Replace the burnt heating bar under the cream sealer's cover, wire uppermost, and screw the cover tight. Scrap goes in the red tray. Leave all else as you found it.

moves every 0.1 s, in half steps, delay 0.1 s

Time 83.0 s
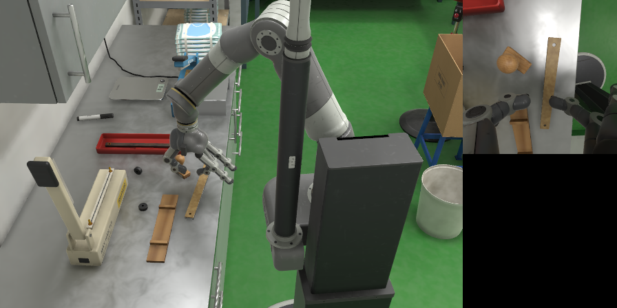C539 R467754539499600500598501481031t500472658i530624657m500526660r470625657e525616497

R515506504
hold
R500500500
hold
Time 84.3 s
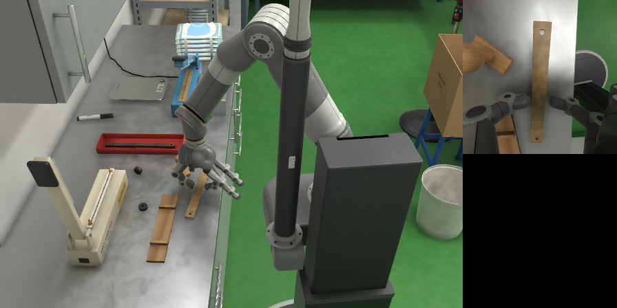C539 R471766535500600500598500480031t500472658i530624657m500526660r470625657e520619498

R500504500t500507500m500495500
R500502500
Rm500495500
Rt500497500m500499500
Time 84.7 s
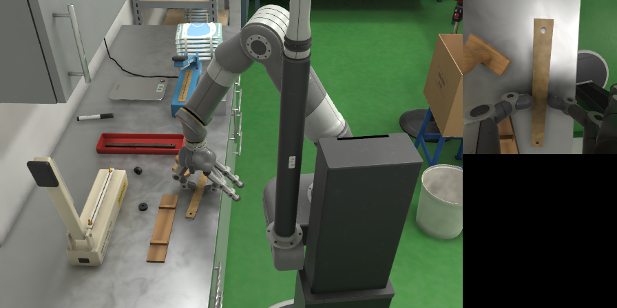C539 R471767535500600500598500480022t500477658i530624657m500522660r470625657e519619498

Rt500499499i500499501m500497499r500499501
Rt500501498i500494505m500495497r500495504
Ri500493506m500496498r500493506
R500498500t500503499i500493506m500495498r500493506
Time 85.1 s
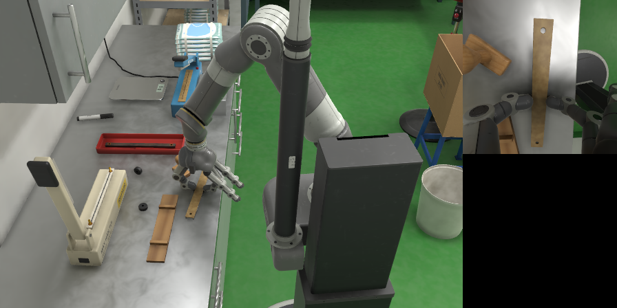C539 R471767535500600500598500480021t500476658i530623658m500520660r470624658e519619498

R500496500i500492506m500496499r500492506
R500492500i500493505r500493506
R500484500t500504498i500493505m500495498r500493505
R500472500i500492505m500494498r500492505
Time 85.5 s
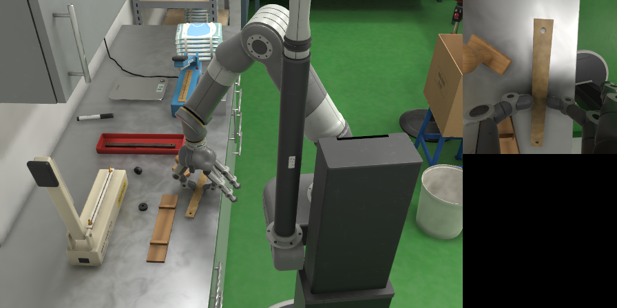C539 R471766535500600500598500480020t500477658i530613666m500520659r470614666e519619498

R497448496i500492505r500494504
R493426491i500492505r500493504
R477414477500498500500t500505498i500492504m500493497r500493504
R459414465500496498500i500493503
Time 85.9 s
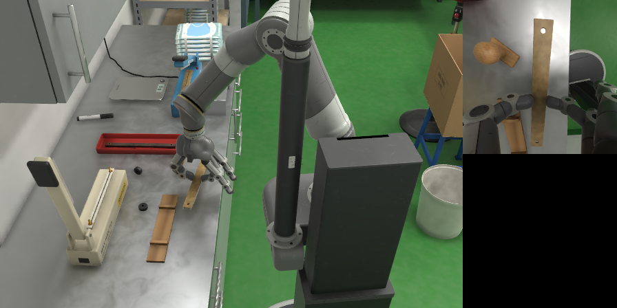C539 R470753533500600500598500480019t500477658i530604672m500519660r470606671e527615495

R438428458500496498500i500495502r500495503
R419446455500494498500i500495502r500495502
R407464456500492500500
R400478463500494500500
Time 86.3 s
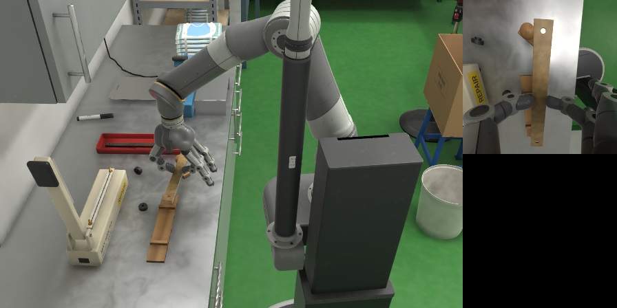C539 R455739524501600500599500484019t500477658i530597675m500519660r470599675e530613491

R395490472498494500500i500498501r500497501
R394500478498494500500
R393508484500494502500
R393512488500494502500
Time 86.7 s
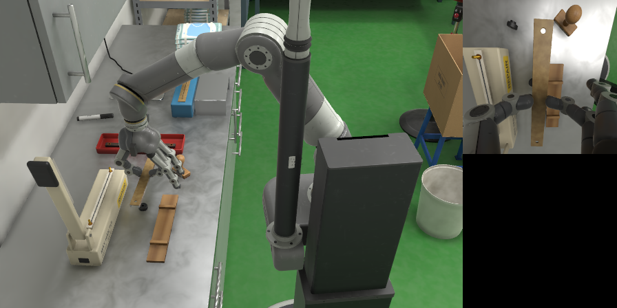C539 R432737518501600500599499489019t500477658i530595676m500519660r470596676e516620490

R400514496500494502500
R409516500
R434512503
R460508501499498504500
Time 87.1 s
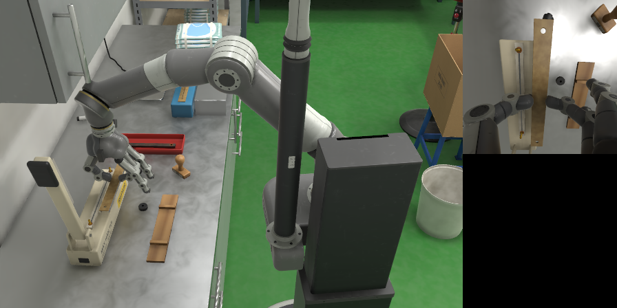C539 R411740517502600500600498492019t500477658i530594676m500519660r470595676e499633490

R482502502
hold
hold
hold
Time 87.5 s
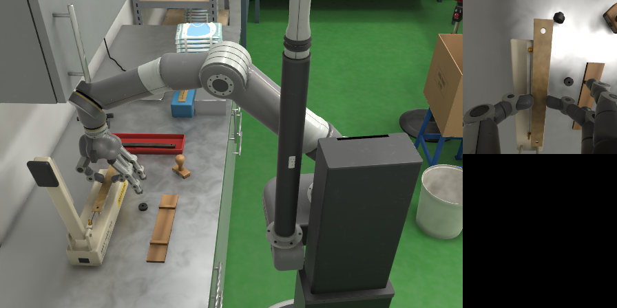C539 R407741517500600500600500493019t500477658i530594676m500519660r470595676e495637491

hold
hold
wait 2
R486502484502498500500
R472504470
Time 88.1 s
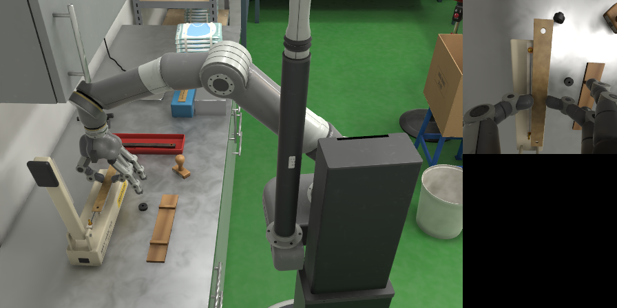C539 R407741518500600500600500493019t500477658i530594676m500519660r470595676e496636491

R471512468
R483518480
R495520493
R498514498
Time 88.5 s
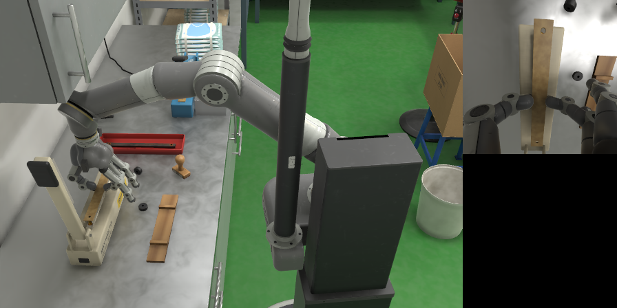C539 R402744512500600501600500494019t500477658i530594676m500519660r470595676e492641489

R500508500
R500504500
R502504500
R502504500
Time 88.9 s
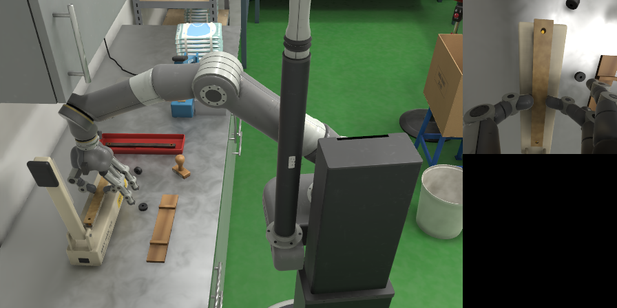C539 R401746512500600500600500494019t500477658i530594676m500519660r470595676e491641489

R500506500
R500506500
hold
hold
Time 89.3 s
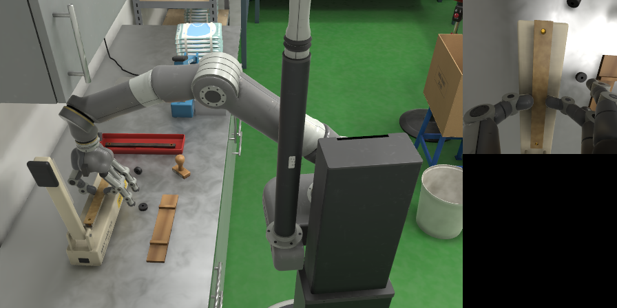C539 R401747512500600500600500494019t500477658i530594676m500519660r470595676e491642489

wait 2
R502506500
R502512500t500504499m500495498
R502512500t500501499m500498499
R500510500t500499500m500501500
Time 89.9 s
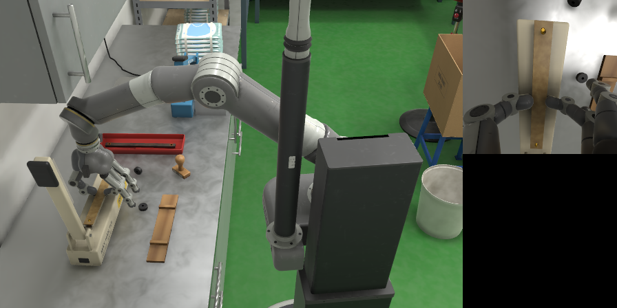C539 R401748512500600501600500494019t500477658i530594676m500519660r470595676e490642489

Rt500498500m500503500
Rt500496500m500504500
Rt500495500m500505500
Ri500514493m500505500r500514493
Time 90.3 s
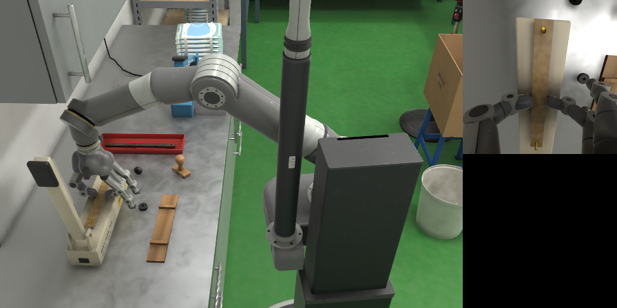C539 R401750512500600501600500494021t500476658i530594676m500521660r470595676e490643489

Ri500517491r500520489
R502496502i500517490r500522486
R503480504i500516489r500516489
R501462506i500514490r500511491
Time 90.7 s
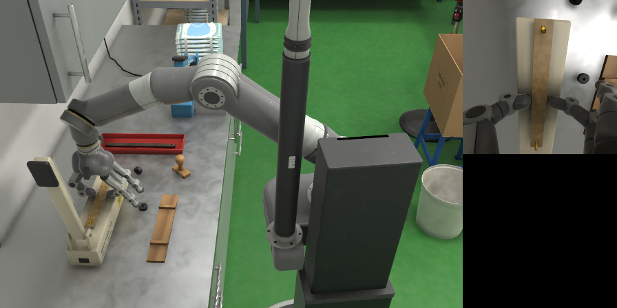C539 R401750512500600501600500494031t500472658i530607670m500526660r470609669e490643489

R502458512i500511492r500507494
R504466518i500506495r500503497
R504482514r500503497
Ri500501499r500503497
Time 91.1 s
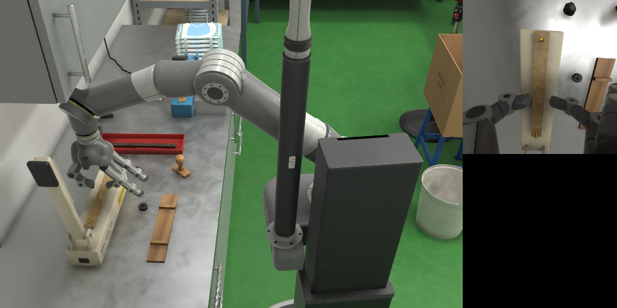C539 R402742514500600501600500494032t500471658i530624658m500526660r470620661e492640490

Ri500503498r500503497
Rr500503497
R500498500i500502498r500503497
Rr500503497
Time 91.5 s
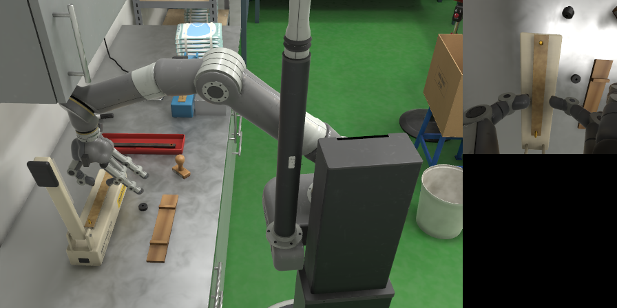C539 R402741515500600501600500494032t500471658i530623658m500526660r470619662e492640490

Rt500498503m500502503r500503497
Rt500485514m500516513r500503497
Rt500465520m500539520r500507494
Rt500449517m500550516r500508493
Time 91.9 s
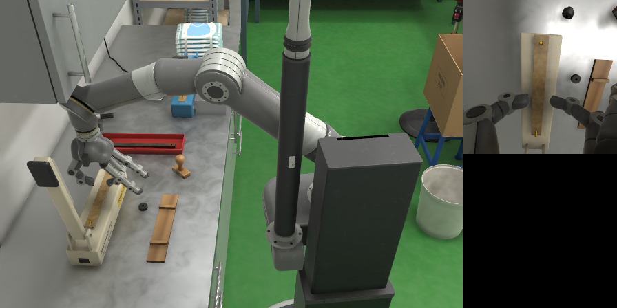C539 R402741515500600501600500494038t500468662i530625657m500530664r470616664e492640490

Rt500450507m500544507
Rm500531498r500508493
Rt500482496r500505496
Rm500507498r500505496
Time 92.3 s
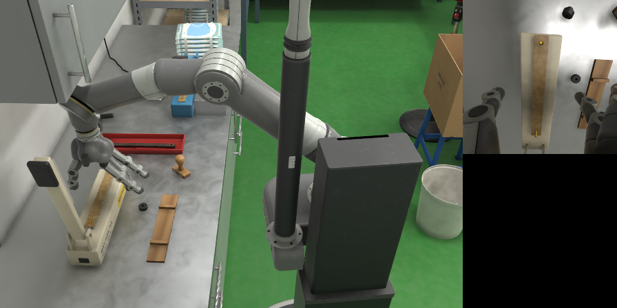C539 R402741515500600501600500494146t500414678i530625657m500583680r470620661e492640490

hold
R506498499500496500500t500507499m500491500
R518494498498490498500t500511500m500488500
R536488497498478498500t500512500m500488500
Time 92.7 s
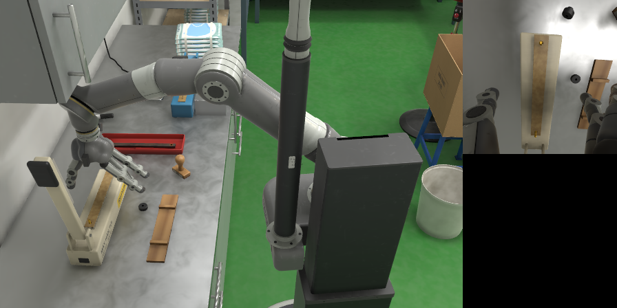C539 R402741515500600501600500495152t500410676i530625657m500588678r470623658e493640490

R556482494496464501500t500510500m500489500
R568480493496450501500t500508500m500489500
R572484496496440499500t500506500m500489500
R566498499495436497500t500506499m500489499
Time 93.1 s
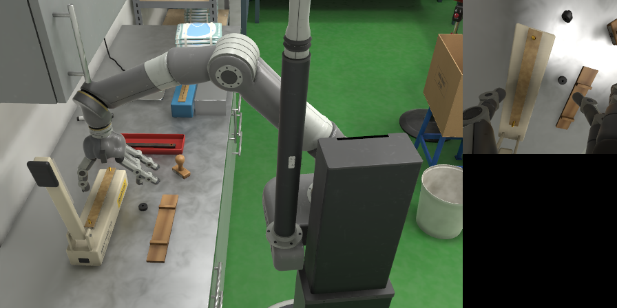C539 R413738513500600498598500521126t500423677i530625657m500573678r470623659e502631492

R555510501495436497500t500506499m500489500
R545524502495434497500t500507499m500488500
R535538507497434496500t500508499m500487500
R523554509497438494500t500509500m500488500
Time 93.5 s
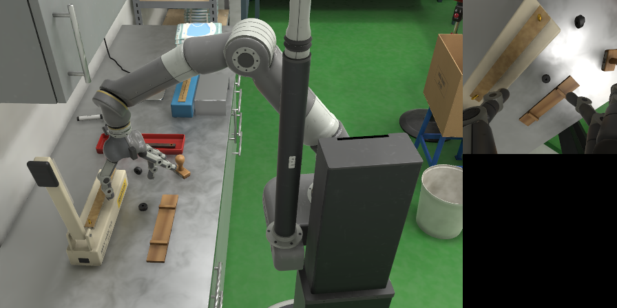C539 R425739513502600496580500561109t500429676i530625657m500561678r470623659e509625496

R512566511497440494500t500509500m500488500
R504564512497450496500t500509500m500488500
R499552508500468498500t500509500m500488500
R497534505500484500500t500510500m500488500
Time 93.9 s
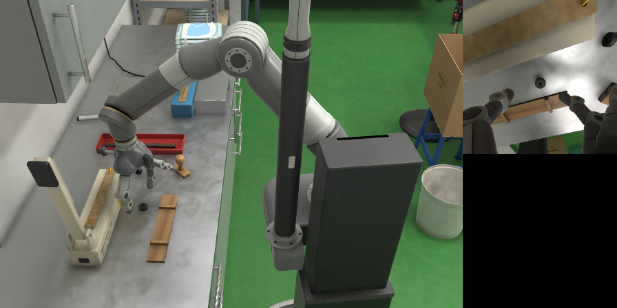C539 R429753515508600497539500592083t500439676i530625657m500545678r470623659e504629501

Rt500510500m500489500
Rt500512500m500495500
Rt500512500m500496500
R502500500500500500500t500512500m500498500
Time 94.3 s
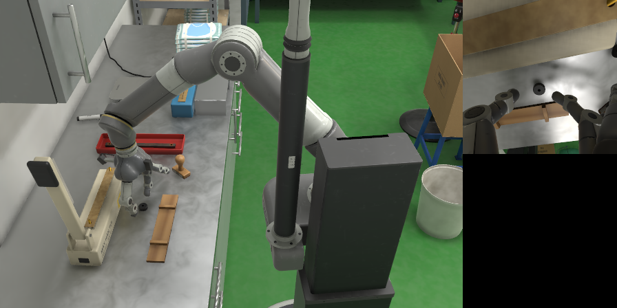C539 R429757516509600497532500595059t500450676i530625657m500533678r470623659e502632502

R500500500t500512500
Rt500501500m500498500
Rt500502500i500497503m500493499r500500499
Rt500503500i500499500m500499500r500502498
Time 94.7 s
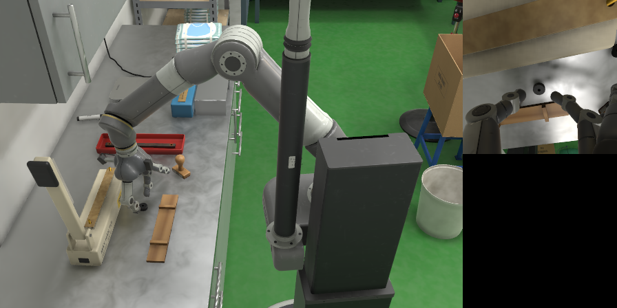C539 R429757516509600497532500595046t500462676i530625657m500531678r470623659e502632502

R500504500t500505500m500499500r500502498
R502514500t500505500
R502522500t500505500i500503497
R500522500t500501500m500499500
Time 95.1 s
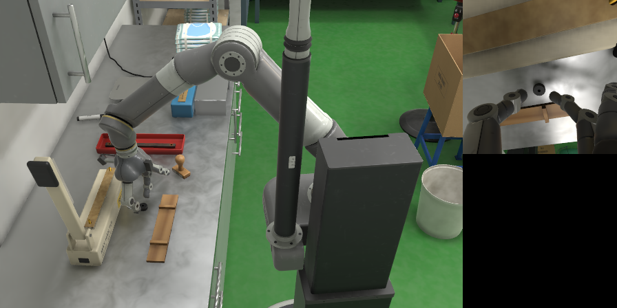C539 R429759516509600497532500595041t500464676i530620661m500528678r470621660e501632502

R500516500t500503499i500504496m500494499r500502498
R500510500t500501500i500505496m500499500r500503497
R502506500500500502500t500504499i500504497m500496499r500502498
R502504500t500505500i500505495m500496500r500504496
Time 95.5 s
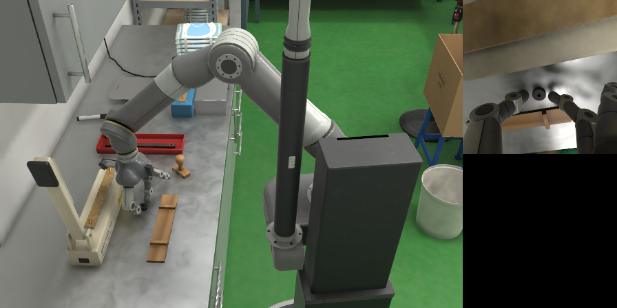C539 R429763516509600497532500595035t500467676i530619662m500525677r470621661e500634502

Rt500511500
R500500500m500497501
Rt500504501m500497501
Rm500500501
